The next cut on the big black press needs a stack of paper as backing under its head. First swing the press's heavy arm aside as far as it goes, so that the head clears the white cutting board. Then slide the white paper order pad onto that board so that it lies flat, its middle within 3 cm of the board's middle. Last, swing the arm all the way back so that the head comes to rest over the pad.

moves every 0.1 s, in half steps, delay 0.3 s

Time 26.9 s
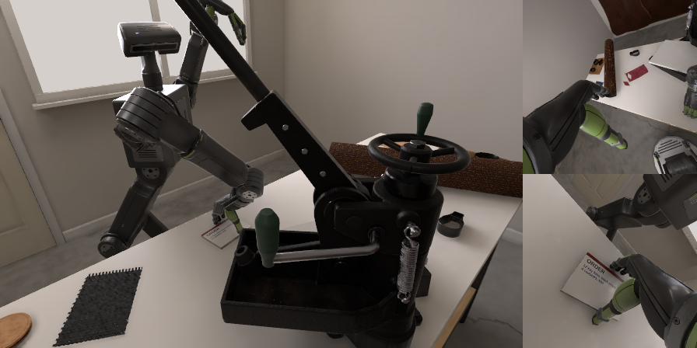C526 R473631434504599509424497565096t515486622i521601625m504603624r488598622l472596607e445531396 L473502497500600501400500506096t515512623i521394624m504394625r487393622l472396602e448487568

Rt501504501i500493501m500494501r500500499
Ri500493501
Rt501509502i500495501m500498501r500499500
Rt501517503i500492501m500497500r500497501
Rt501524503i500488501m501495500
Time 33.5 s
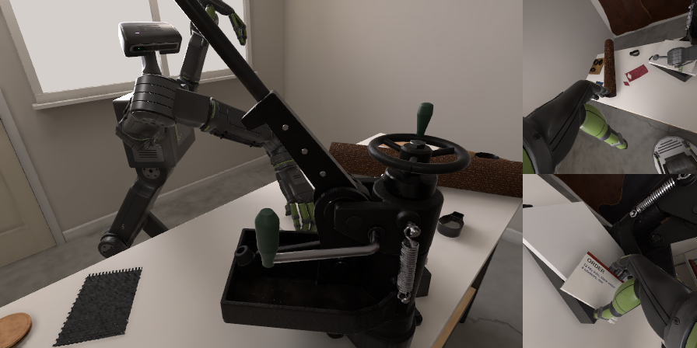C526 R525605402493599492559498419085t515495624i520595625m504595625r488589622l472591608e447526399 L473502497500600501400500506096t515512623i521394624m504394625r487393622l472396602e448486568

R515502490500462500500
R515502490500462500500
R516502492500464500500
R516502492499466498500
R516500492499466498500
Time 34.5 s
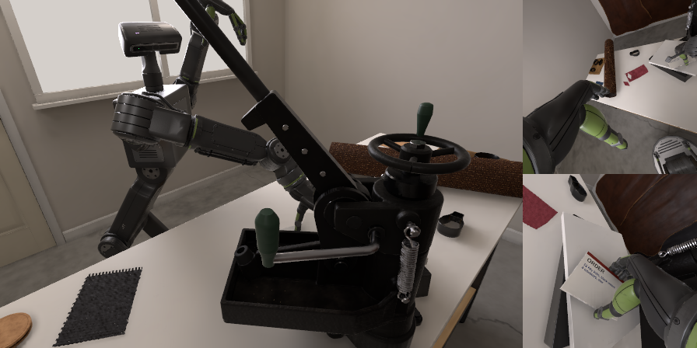C526 R535608396499599490596498473085t515495624i520595625m504595625r488589622l472591608e441532393 L473502497500600501400500506096t515512623i521394624m504394625r487393622l472396602e448486568

R533502481500492500500
R532502483500496500500
R527500486
R519498488
R512498493
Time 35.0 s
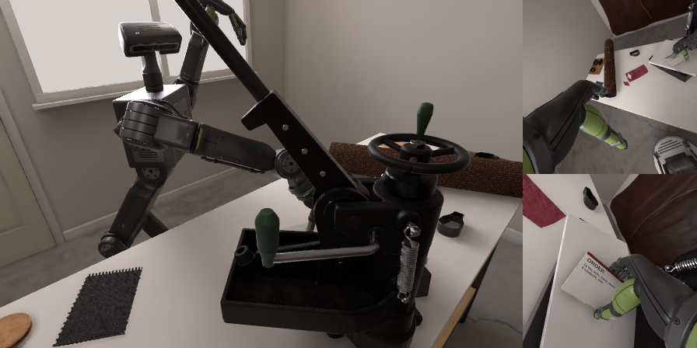C526 R543609391501600490599498488085t515495624i520595625m504595625r488589622l472591608e447536395 L473502497500600501400500506096t515512623i521394624m504394625r487393622l472396602e448486568

R506496498
hold
hold
hold
R496498501t499510502i500494501m500497500r500499500
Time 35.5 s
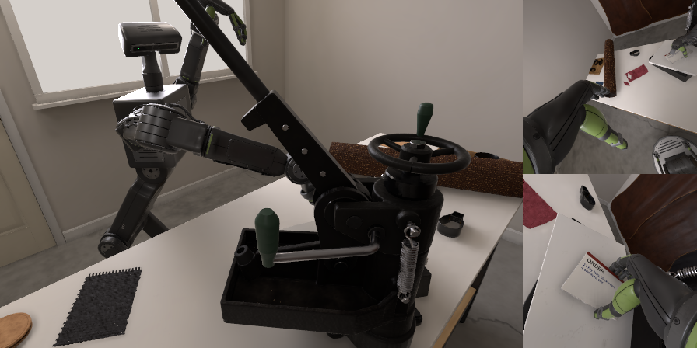C526 R548610388501599490599498488085t515495624i520595625m504595626r488589622l472591608e450538396 L473502497500600501400500506096t515512623i521394624m504394625r487393622l472396602e447486568

Rt501500500i500500501m500499500r500499500
R497494503t500498500i500502500m500502500r500502500l500502499
R497484503t500496500i500504500m500504500r500505500l500504499
R497470503t500493499i500510498m500511500r500517500l500511495
R493458505r500513500l500511495
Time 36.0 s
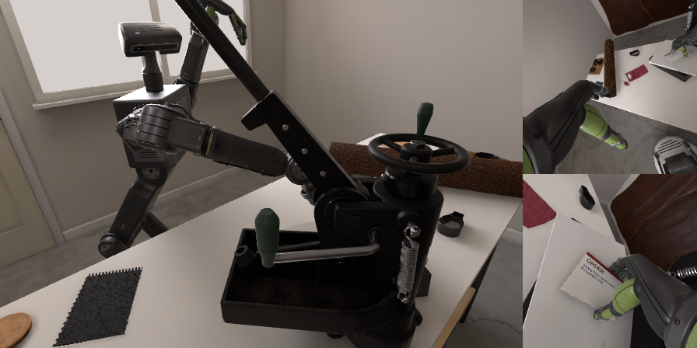C526 R547610388501599490599497488088t515493624i521596626m504596626r488589622l472592608e450538396 L473502497500600501400500506096t515512623i521394624m504394625r487393622l472396602e447486568

R485450510t501497499l500509495
R475448514r499505500
R470454516t500501500e467488487
R468466517l499502499
R479482512
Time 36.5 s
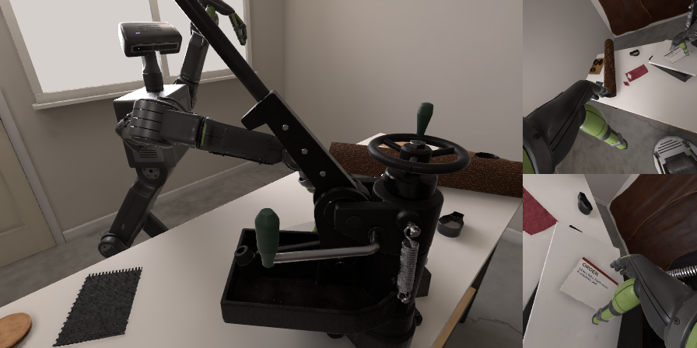C526 R545599390502599490599497488096t515487623i521606624m504607626r488604622l473603603e446533395 L473502497500600501400500506096t515512623i521394624m504394625r487393622l472396602e447486568

R492492507
hold
hold
hold
hold
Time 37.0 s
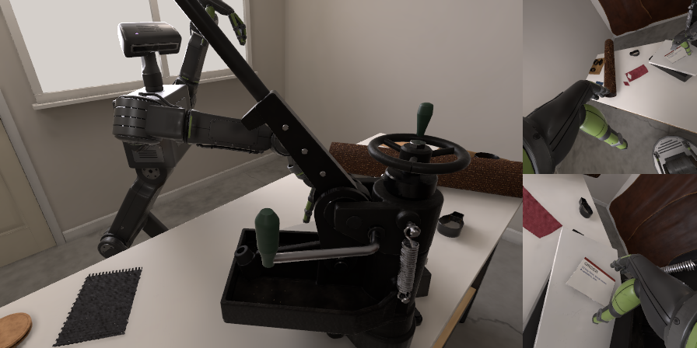C526 R541595392501599490599497488096t515488623i521606624m504607626r487607622l472604602e441532393 L473502497500600501400500506096t515512623i521394624m504394625r487393622l472396602e447487568

hold
hold
hold
hold
hold
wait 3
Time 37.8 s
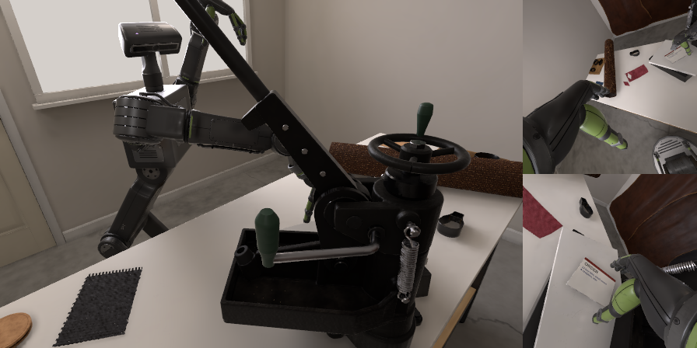C526 R541595392501599490599497488096t515488623i521606624m504607626r487607622l472604602e441532393 L473502497500600501400500506096t515512623i521394624m504394625r487393622l472396602e447487568

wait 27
R488486509506504500500t500513502i500489502m500493500r500493500l500495503
R477476517515508499500t500518502i500483502m500488500r500488500l501491505
R466468524522512496500
R455464523528516496500t500511500i500489500m500489500r500490499l501491504
R450462519530518495500t500504500i500497500m500488500r500489500l500491503
R447462512531518492500t500504500i500497500r500490500l500492502
R446464505531516492500t500502500i500497500m500495500r500495500l500496501
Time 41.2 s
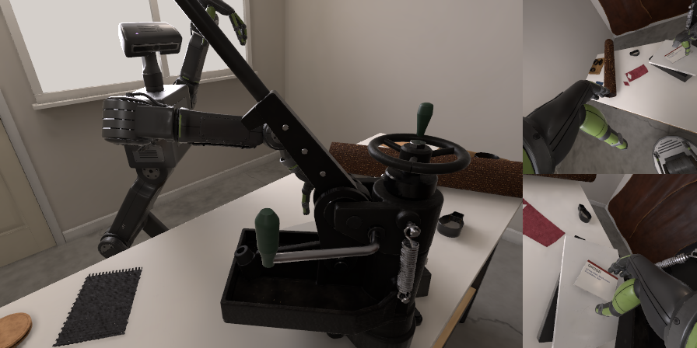C526 R535589396504600505598498479071t515506625i521589626m504594626r487595622l473595607e433532390 L473502497500600501400499506096t515512623i521394624m504394625r487393622l472396602e447487568

R445464497531516492500t500504500i500499500m500501500r500498500l500499500
R447464490531518490500t501512499i500495499m500499499r500499500
R447466484530518489500t500502500i500499500m500498500l500499500
R446468476530518489500t500497500m500498500
R447468469529518487500
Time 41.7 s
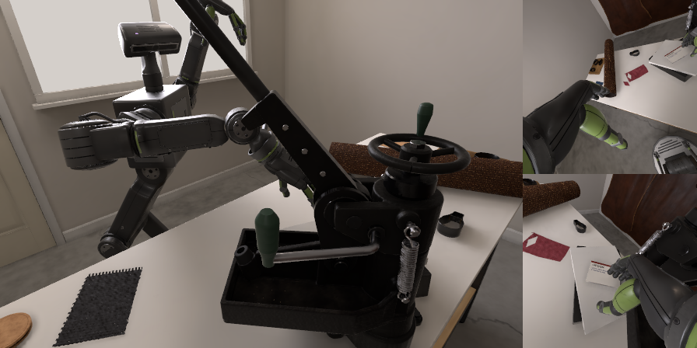C526 R521580397515594532593498463058t515512625i521585626m504586625r487585622l473587609e415544382 L473502497500600501400499506096t515512623i521394624m504394625r487393622l472396602e448487568

R450470464528518485500
R454470458527518486500e473588508
R455470449527518486500e476570511
R454472442526520484500e482562513
R455472438525520482500e484558515
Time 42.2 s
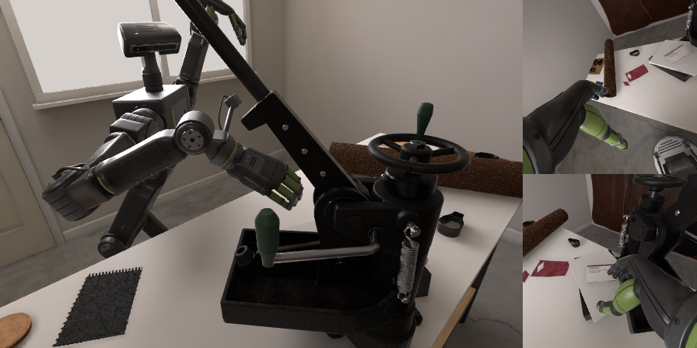C526 R509571389534579551584498446060t515510625i521584626m504584625r487585622l473587609e404570382 L473502497500600501400500506096t515512623i521394624m504394625r487393622l472396602e448487568

R457472431523520483500
R458474424521522481500
R458472418521524481500
R458474411519524482500
R461476408515524484500
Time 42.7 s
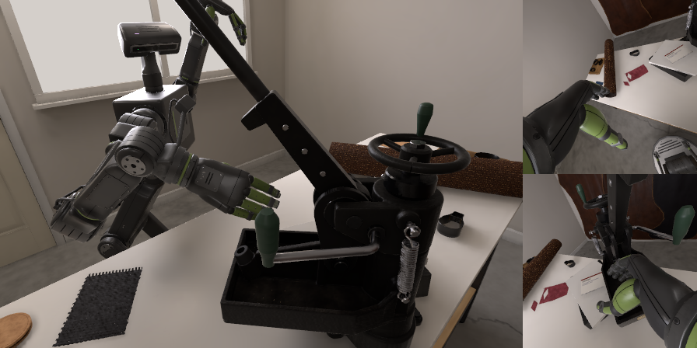C526 R498563370557558558572499431060t515509625i521584626m504584625r487585622l473587609e400585385 L473502497500600501400500506096t515512623i521394624m504394625r487393622l472396602e448487568

R464478407511526485500
R473478407510526486500
R487480404506528487500
R506482408505528490500
R539484427504528494500
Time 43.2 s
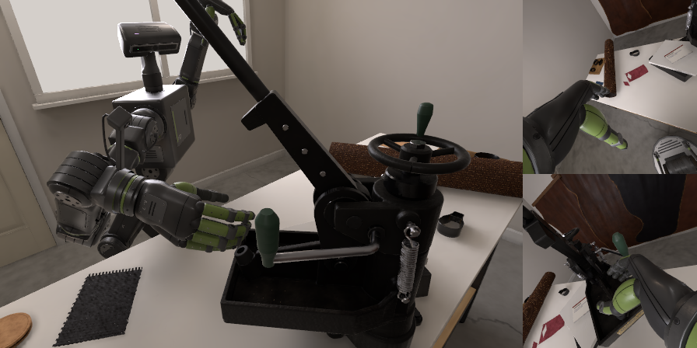C526 R489557344577540550554500416060t515509625i521584626m504584625r487585622l473587609e401587386 L473502497500600501400500506096t515512623i521394624m504394625r487393622l472396602e448487568

R569486452501524497500
R579488478499518498500
R572492498499512498500
R557494508
R539496513
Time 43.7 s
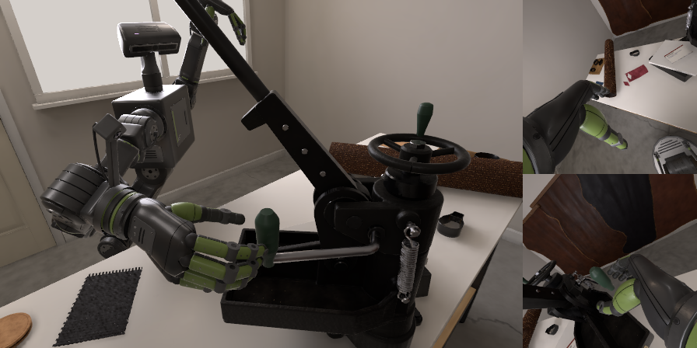C526 R500553326588534533535500406060t515509625i521584626m504584625r487585622l473587609e405576383 L473502497500600501400500506096t515512623i521394624m504394625r487393622l472396602e448487568

R519496510
hold
hold
hold
hold
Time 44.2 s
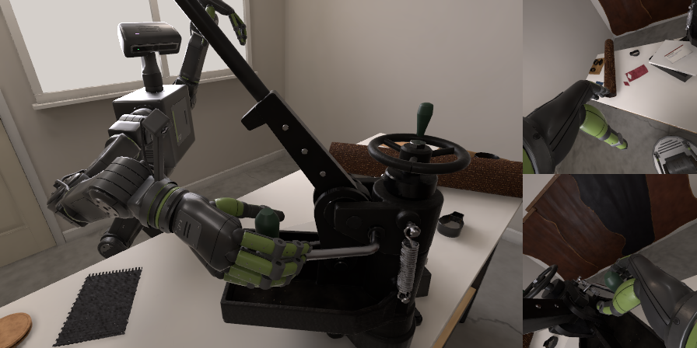C526 R510553327589534531533500405060t515509625i521584626m504584625r487585622l473587609e406569381 L473502497500600501400500506096t515512623i521394624m504394625r487393622l472396602e448487568

hold
hold
R500498506
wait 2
R497496503
hold
Rt500504500i500496500m500495500r500495500l500495500
hold
Rt500504500m500495500r500495500l500495500
Rt500504500i501495500m500495500r500495500l500496500
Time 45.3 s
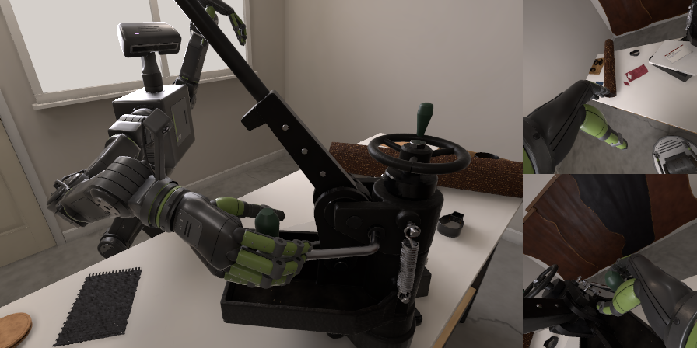C526 R510553328589534531533500405060t515509625i521584626m504584625r487585622l473587609e406570381 L473502497500600501400500506096t515512623i521394624m504394625r487393622l472396602e448487568

Rt500504500i501495500m500495500r500495500l500495500
Rt500504500i500495500m500495500r500495500
Rt500504500i500494500m500495500r500495500l500496500
Rt500504500i500494500m500495500r500495500l500495500
Rt500504500i500494500m500495500r500495500
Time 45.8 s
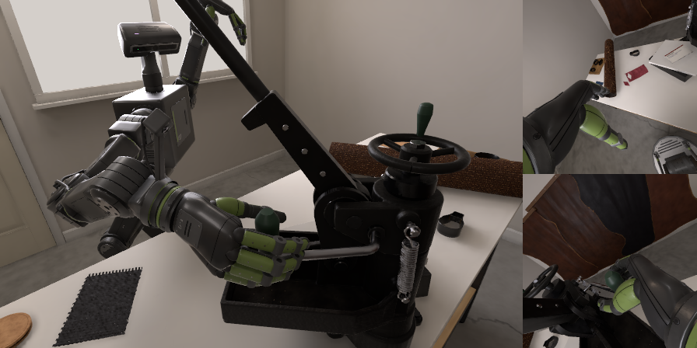C526 R510553328589534531533500405046t515516625i521577626m504576625r487576622l473578609e406570381 L473502497500600501400500506096t515512623i521394624m504394625r487393622l472396602e448487568

Rt500505500i500494500m500495500r500495500l500495500
Rt500505500i500494500m500495500r500494500l500495500
Rt500505500i500493500m500495500r500494500l500495500
Rt500505500i500493500m500495500r500494500l500495500
Rt500505500i500493500m500495500r500494500l500495500
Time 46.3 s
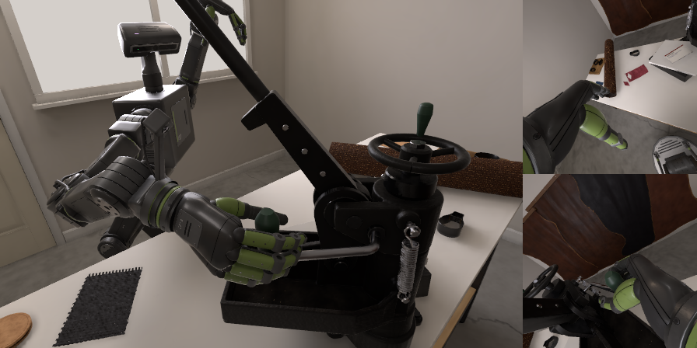C526 R510553328589534531533500405032t515522625i521568626m504568625r487569622l473571609e406570381 L473502497500600501400500506096t515512623i521394624m504394625r487393622l472396602e448487568

Rt500506500i500493500m500495500r500494500l500495500
Rt500506500m500495500r500494500l500495500
Rt500506500m500495500r500499499l500495500
Rt500506500r500500499l500496500
Rt500504500m500499500r500498499l500499500
